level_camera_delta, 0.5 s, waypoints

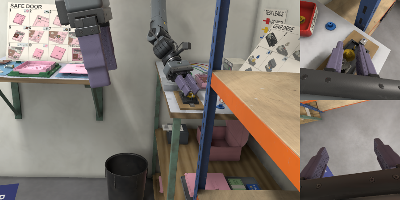R -68 110 442, 20 98 -1, 2 -1 -100, 94. L 157 292 940, 45 55 -70, -84 1 -54, 29. Base. Camera 1136, 2 34 94, 100 -5 0

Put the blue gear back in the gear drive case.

L510485496500499500500 B500500500
